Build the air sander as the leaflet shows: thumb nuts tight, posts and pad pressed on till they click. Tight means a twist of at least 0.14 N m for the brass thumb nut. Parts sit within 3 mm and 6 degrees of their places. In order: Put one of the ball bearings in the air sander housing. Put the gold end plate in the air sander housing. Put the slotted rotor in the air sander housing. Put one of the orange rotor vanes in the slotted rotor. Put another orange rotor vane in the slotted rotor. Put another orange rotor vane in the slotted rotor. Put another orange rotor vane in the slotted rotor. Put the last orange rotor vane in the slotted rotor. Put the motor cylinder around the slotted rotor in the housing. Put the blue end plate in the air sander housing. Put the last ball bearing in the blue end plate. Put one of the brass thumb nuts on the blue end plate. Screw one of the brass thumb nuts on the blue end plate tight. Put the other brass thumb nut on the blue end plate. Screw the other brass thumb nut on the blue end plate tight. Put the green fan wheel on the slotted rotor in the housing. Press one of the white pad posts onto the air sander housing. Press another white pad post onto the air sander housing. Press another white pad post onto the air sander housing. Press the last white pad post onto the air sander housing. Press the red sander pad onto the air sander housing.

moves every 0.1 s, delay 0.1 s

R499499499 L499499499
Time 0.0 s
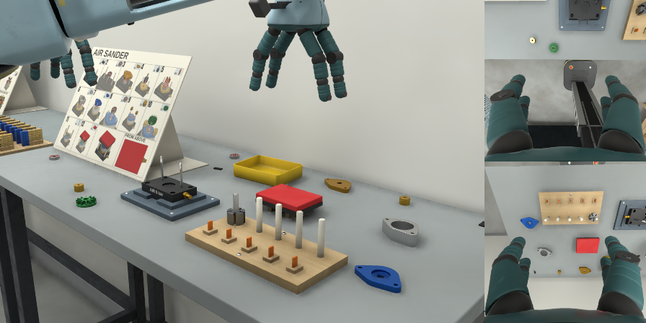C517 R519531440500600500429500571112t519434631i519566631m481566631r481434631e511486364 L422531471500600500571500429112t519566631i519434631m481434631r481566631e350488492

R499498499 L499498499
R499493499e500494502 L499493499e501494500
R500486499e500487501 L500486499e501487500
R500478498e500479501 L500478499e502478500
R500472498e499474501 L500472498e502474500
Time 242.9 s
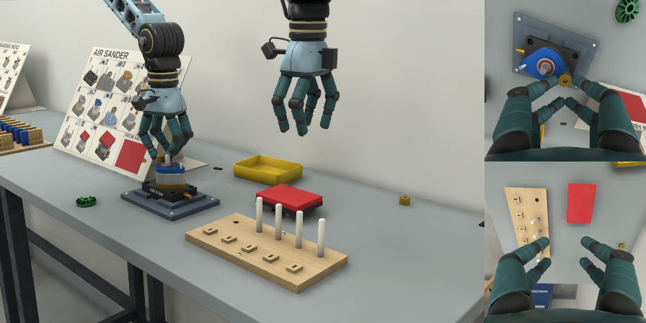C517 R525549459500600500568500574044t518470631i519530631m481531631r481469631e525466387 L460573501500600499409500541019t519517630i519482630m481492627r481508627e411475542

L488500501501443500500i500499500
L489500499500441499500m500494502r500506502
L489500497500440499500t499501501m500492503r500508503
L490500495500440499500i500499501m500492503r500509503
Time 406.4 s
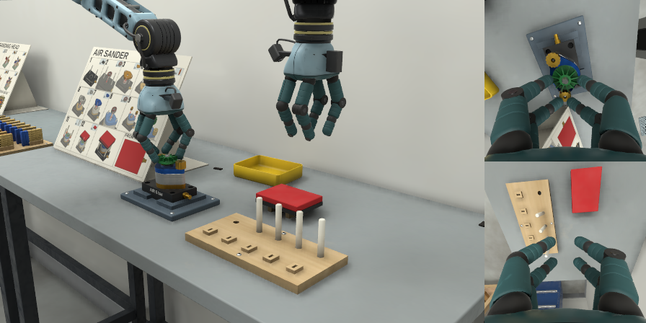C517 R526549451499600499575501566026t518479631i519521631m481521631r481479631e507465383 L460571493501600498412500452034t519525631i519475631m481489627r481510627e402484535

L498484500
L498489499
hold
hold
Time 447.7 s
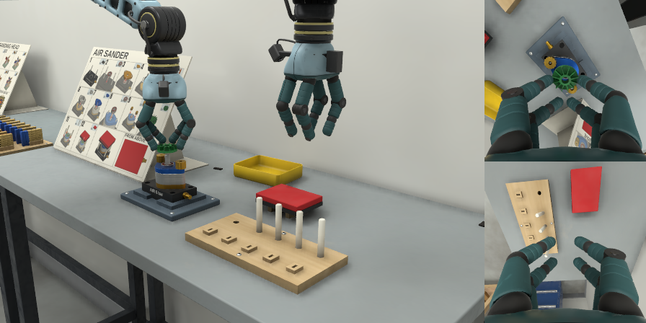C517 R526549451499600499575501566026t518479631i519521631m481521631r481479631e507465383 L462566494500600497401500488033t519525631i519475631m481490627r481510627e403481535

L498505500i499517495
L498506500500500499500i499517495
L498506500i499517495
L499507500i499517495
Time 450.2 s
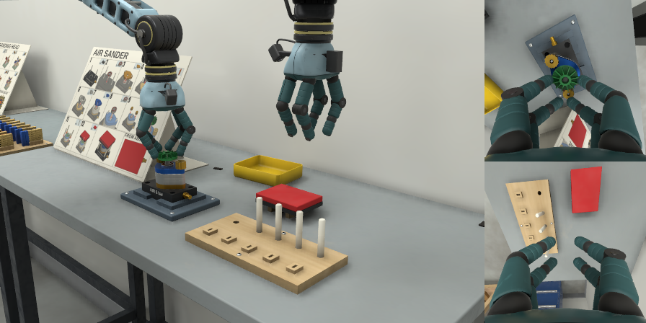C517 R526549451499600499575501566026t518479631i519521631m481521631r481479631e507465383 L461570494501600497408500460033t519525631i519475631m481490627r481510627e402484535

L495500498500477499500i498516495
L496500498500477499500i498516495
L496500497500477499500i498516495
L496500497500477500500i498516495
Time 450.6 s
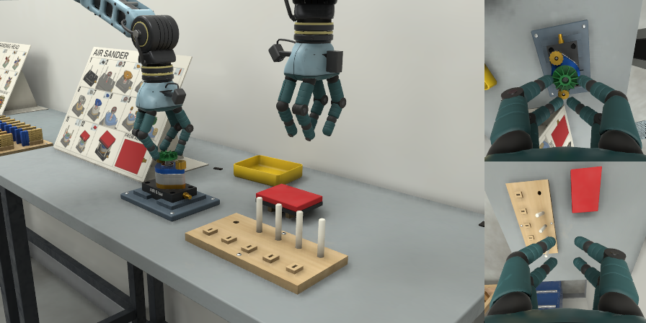C517 R526549451499600499575501566026t518479631i519521631m481521631r481479631e507465383 L460570493502600498422500437033t519525631i519475631m481490627r481510627e401485536

L496499497500477500500i498516495
L496499497500477500500i498516495
L497499497500477500500i498517495
L497500497500477500500i498517495
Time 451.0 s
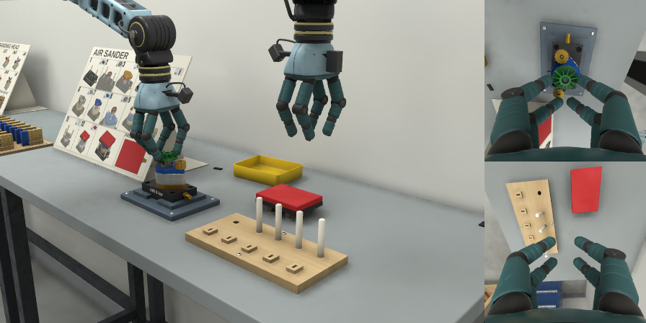C517 R526549451499600499575501566026t518479631i519521631m481521631r481479631e507465383 L459570492502600498441500419033t519525631i519475631m481490627r481510627e400486536

L497500497500477500500i498517495
L497500496500476500500i498516495
L497500496500476499500i498516495
L498499496500477499500i498517495
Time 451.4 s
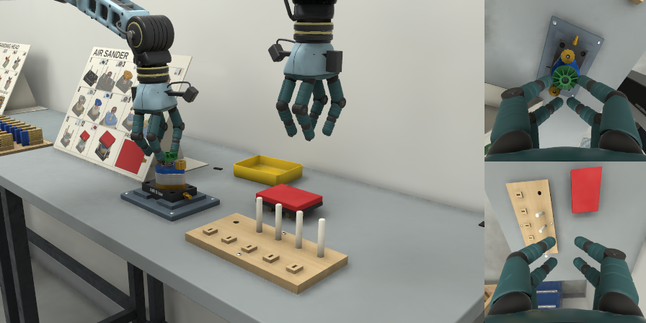C517 R526549451499600499575501566026t518479631i519521631m481521631r481479631e507465383 L458570491502600499464500407033t519525631i519475631m481490627r481510627e400487535

L498499497500479499500i498517495
L498499497500485500500i498517495
Li498517495
Li498517495
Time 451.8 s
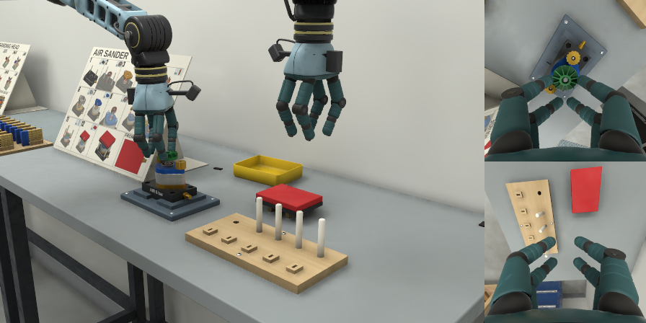C517 R526549451499600499575501566026t518479631i519521631m481521631r481479631e507465383 L458570490503600500486500401033t519525631i519475631m481490627r481510627e400488535

Li498517495
Li498517495
Li498517495
L499501500i498517495
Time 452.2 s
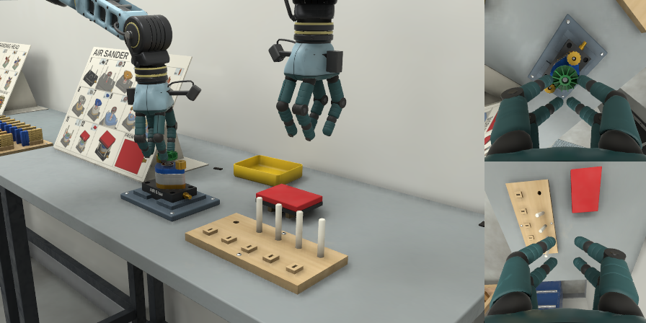C517 R526549451499600499575501566026t518479631i519521631m481521631r481479631e507465383 L458570490503600500487500401033t519525631i519475631m481490627r481510627e400488535

L499504500i498517495
L499505500i498517495
L499506500i498517495
L499505500i498517495
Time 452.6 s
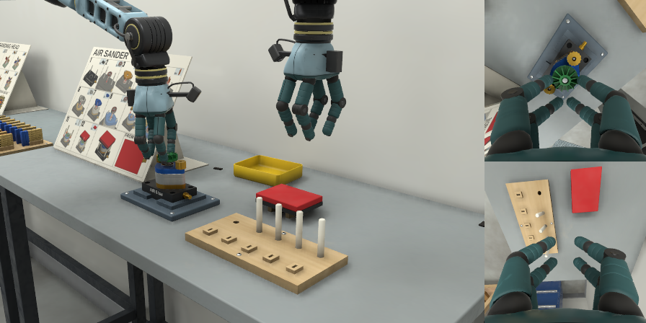C517 R526549451499600499575501566026t518479631i519521631m481521631r481479631e507465383 L458571490503600500487500401033t519525631i519475631m481490627r481510627e400489534

L499504500i498517495
Li498517495
L499501500i498517495
Li498517495
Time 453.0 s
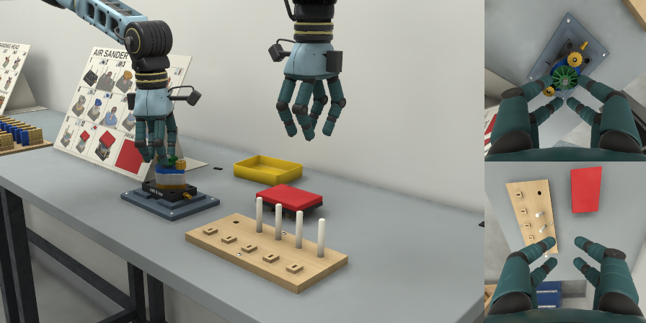C517 R526549451499600499575501566026t518479631i519521631m481521631r481479631e507465383 L458572490503600500487500401033t519525631i519475631m481490627r481510627e400490534

Li498517495
Li498517495
Li498517495
Lt500491498i499513497
Lt500497499i499505499
Lt500501500i500499500m500499500r500501500
Lt500503500i500497500m500497500r500503500
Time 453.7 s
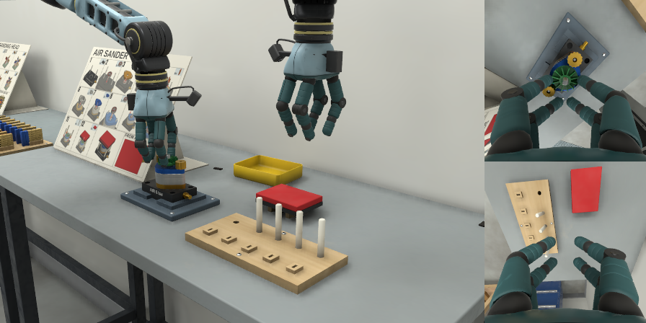C517 R526549451499600499575501566026t518479631i519521631m481521631r481479631e507465383 L458572490503600500487500401035t519526631i519474631m481489627r481510627e400490534

Lt500505500i500495500m500495501r500505501
Lt500507500i500494500m500486503r500515503
Lt500503500i500497500m500485503r500515503
Li500500499m500487503r500514502
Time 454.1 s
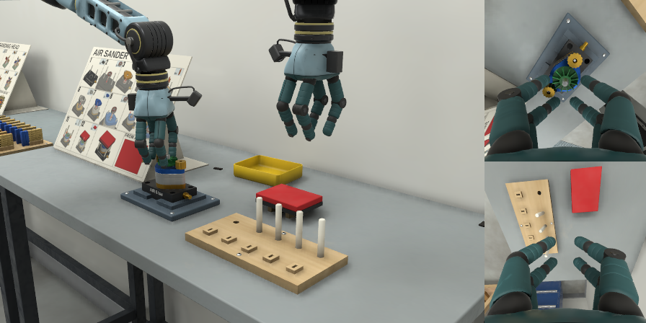C517 R526549451499600499575501566026t518479631i519521631m481521631r481479631e507465383 L458573490503600500487500401047t519532631i519469631m481480629r481521630e400490534

Lt500498500i500501500m500489502r500508501
Lt500499500m500490502r500505501
Lm500492501
hold
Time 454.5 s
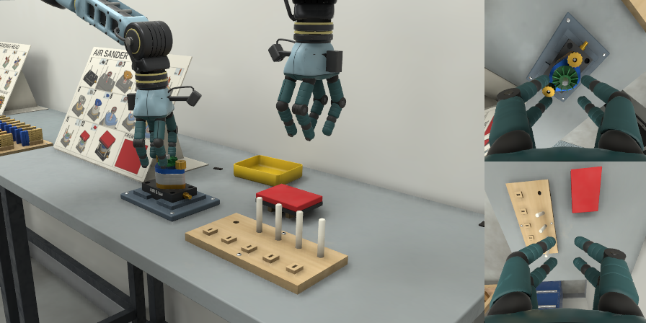C517 R526549451499600499575501566026t518479631i519521631m481521631r481479631e507465383 L458573490503600500487500401044t519530631i519470631m481469631r481529631e400490534

Lm500496500
Lm500499500
Lm500502500
R495500499500502500500t500503499i500497499m500498500r500503499 L498496500r500501500
R488502496500507500500t500512496i500484494m500485495r500516494 L498490500
R478505491500515500500t500503499i500497499m500498499r500503499 L498480501m500502500
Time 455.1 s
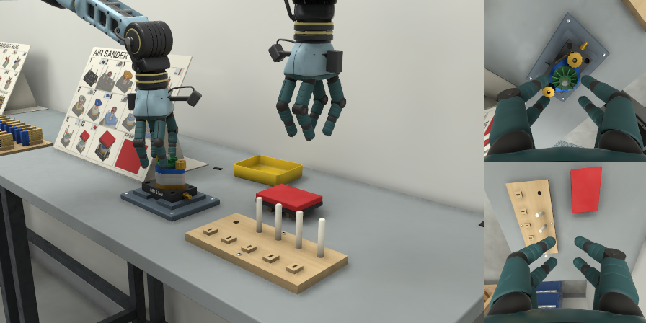C517 R526549451499600499576501565023t518480631i519520631m481520631r481480631e507465382 L458572490503600500487500401044t519530631i519470631m481468631r481530631e400489534

R466509486500528500500t500511496i500483494m500483494r500517494 L498467501
R458512483500538499500t500497502i500504503m500504503r500496503 L495456504
R455514482500545499500t500505499i500492498m500491498r500508498 L491448509
R459518484500547500500t500495503i500508504m500508504r500491504 L484449515500500501500
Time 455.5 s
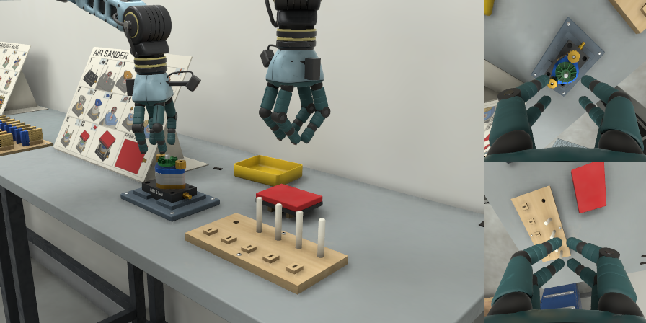C517 R516553446500600499592500539006t518487629i519510628m481510629r481491628e505467377 L458561491503600500487500401044t519530631i519470631m481469631r481530631e398483538

R466527487501547500500m500506502 L477458524
R476534491501542500500 L469471533500500502500
R485537494500534500500i500504501 L461485543
R492533497500523500500r500499500 L454495551500500502500
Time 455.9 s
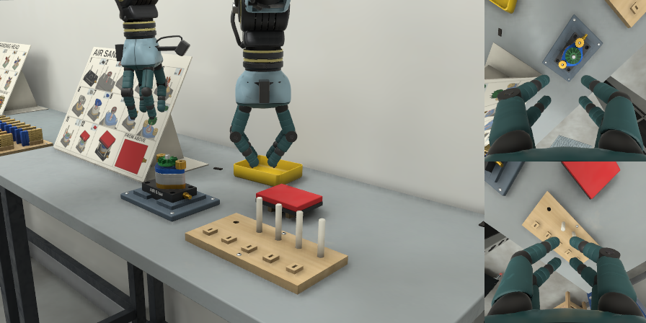C517 R506562442500600500599500489015t518484631i519515631m481516631r481484631e504470376 L450548499503600500487500401044t519530631i519470631m481469631r481530631e388477547

R496525499500513500500 L448501556500500502500
R498516500e503503508 L447502557500500502500
L449502553500500502500
L455502547500500502500
